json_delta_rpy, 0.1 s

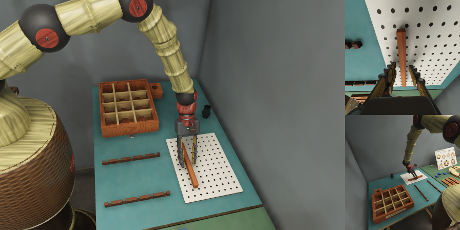R 647 32 898, 4 -45 -89, 99 11 -1, 39. Base. Camera 432 -581 1743, 15 72 -68, 99 -14 8

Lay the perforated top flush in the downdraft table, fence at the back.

{"arm": {"grip": 0.19}}
